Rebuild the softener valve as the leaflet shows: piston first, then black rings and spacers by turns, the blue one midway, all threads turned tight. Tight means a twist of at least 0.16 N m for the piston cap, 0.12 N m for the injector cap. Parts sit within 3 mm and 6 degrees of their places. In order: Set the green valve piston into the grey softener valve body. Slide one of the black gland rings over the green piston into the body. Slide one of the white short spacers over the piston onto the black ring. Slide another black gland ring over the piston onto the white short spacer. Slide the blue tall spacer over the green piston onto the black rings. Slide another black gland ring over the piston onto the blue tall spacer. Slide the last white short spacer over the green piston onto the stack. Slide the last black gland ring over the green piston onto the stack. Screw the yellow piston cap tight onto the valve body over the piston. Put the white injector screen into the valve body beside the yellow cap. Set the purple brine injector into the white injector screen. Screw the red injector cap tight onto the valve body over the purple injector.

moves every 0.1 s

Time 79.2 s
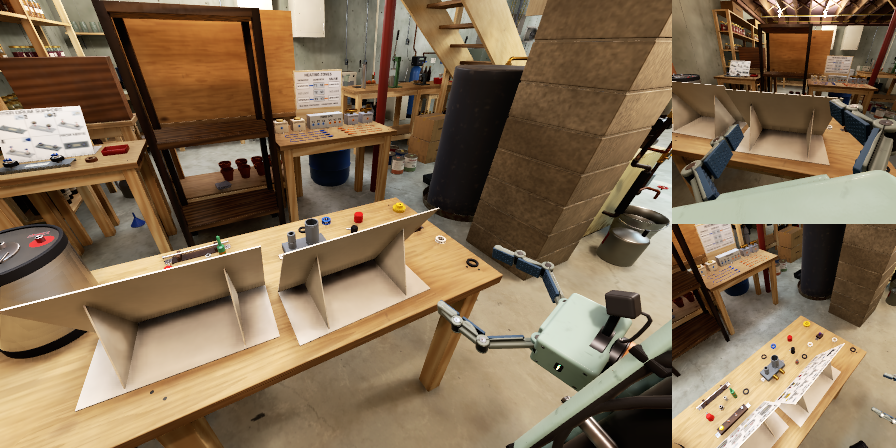C533 R555580332443507582577470556138e544505261

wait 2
B500499501
B500497502
B500496503
B499495504
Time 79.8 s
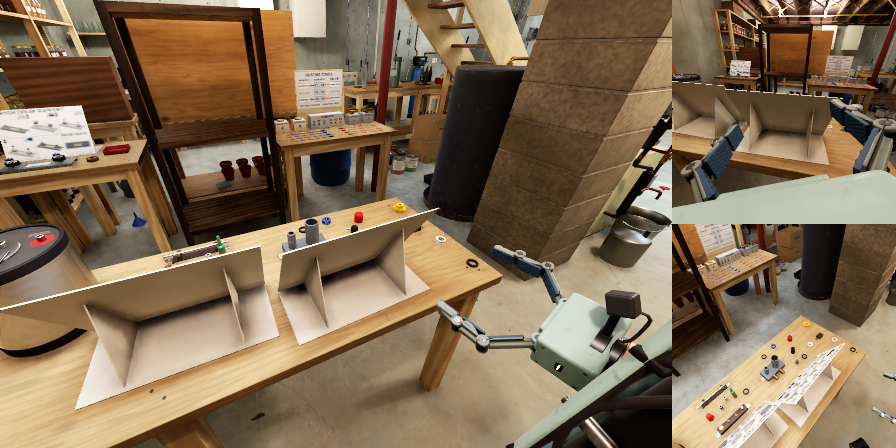C533 R555580332443507582577470556138e544505261

B499493505
B499492506
B500491507
B500490508
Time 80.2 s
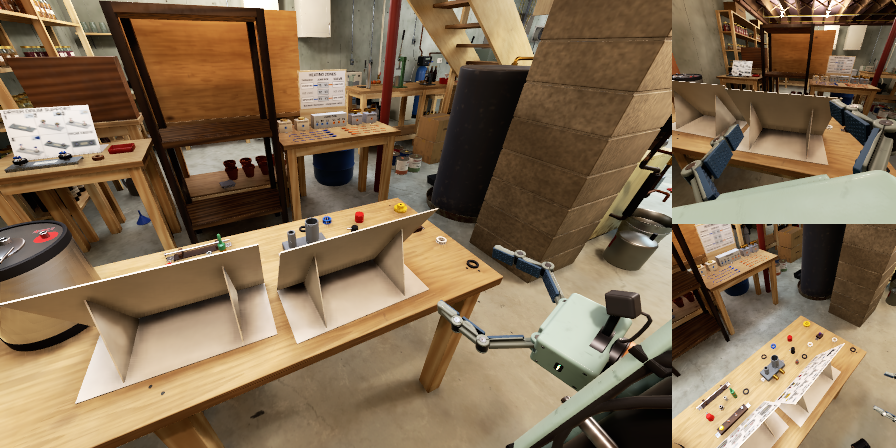C533 R555580332443507582577470556138e544505261

B499488509
B499487510
B499486511
B499484512
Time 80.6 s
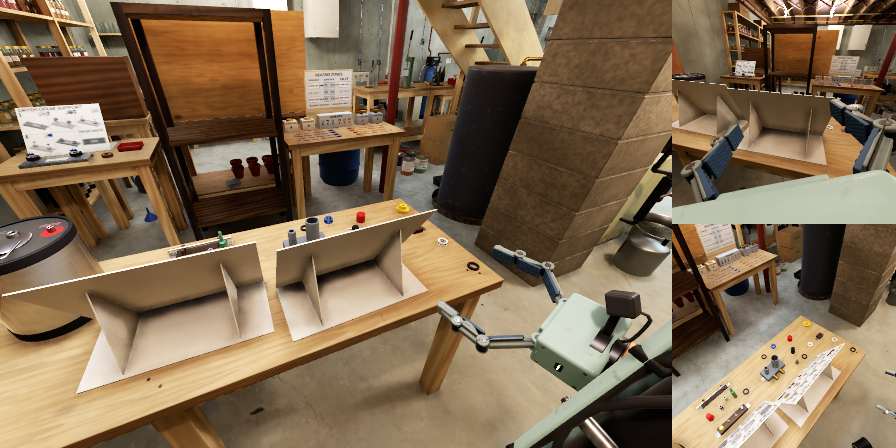C533 R555580332443507582577470556138e544505261

B499483513
B499482513
B499481514
B498480515
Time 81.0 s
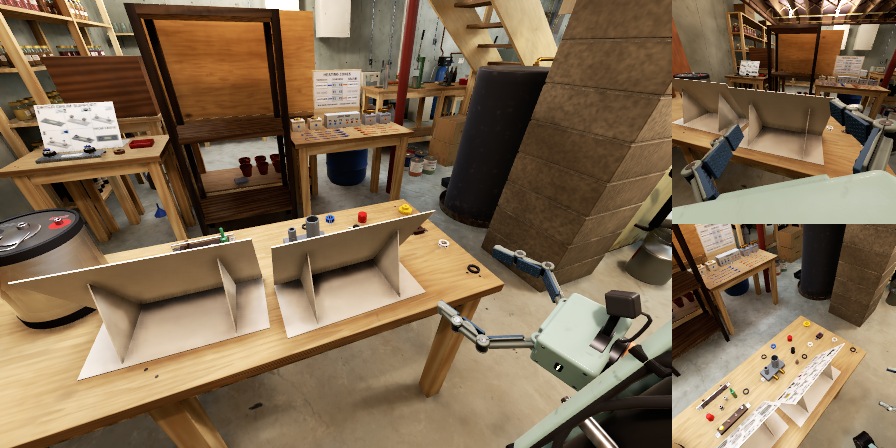C533 R555580332443507582577470556138e544505261

B498479516
B499478517
B499476518
B499475519
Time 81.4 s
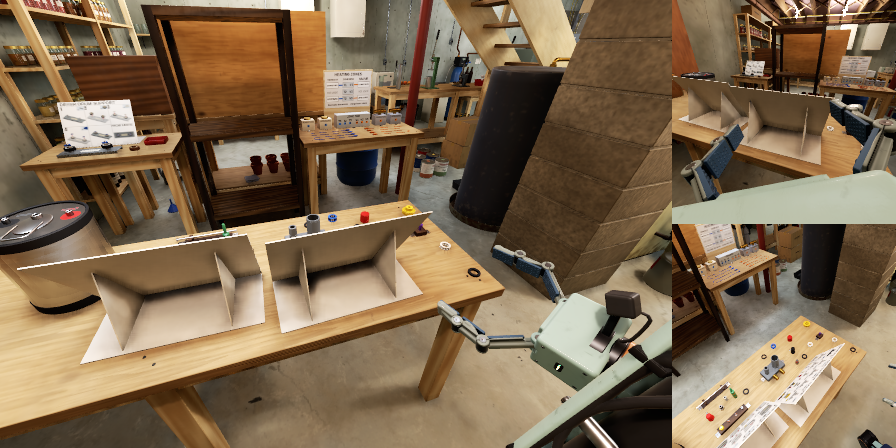C533 R555580332443507582577470556138e544505261

B498474520
B498473520
B498473521
B499472522
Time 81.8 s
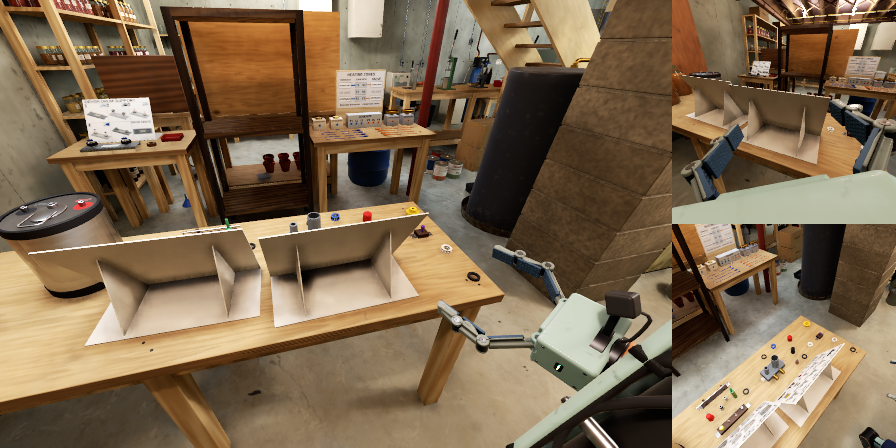C533 R555580332443507582577470556138e544505261

B499471522
B498469523
B498469524
B498468524
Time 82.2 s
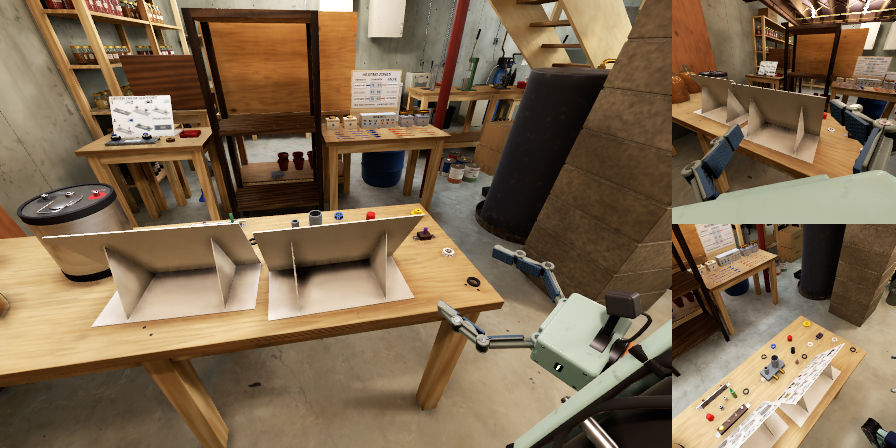C533 R555580332443507582577470556138e544505261

B498467525
B498466525
B498466526
B498465527
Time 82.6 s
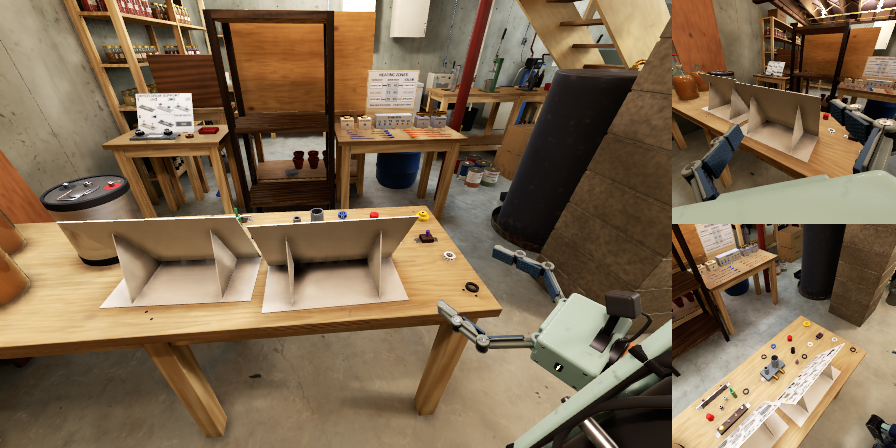C533 R555580332443507582577470556138e544505261

B499464527
B499463528
B498463528
B498463528
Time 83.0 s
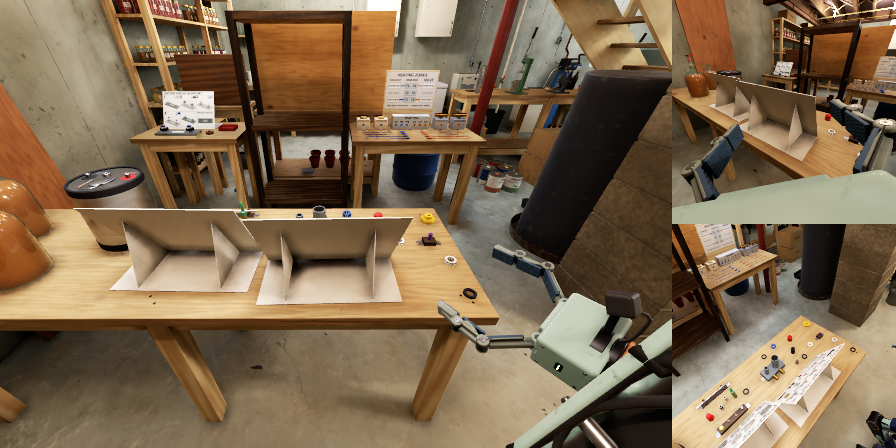C533 R555580332443507582577470556138e544505261

B498462529
B498462529
B498461530
B498460530
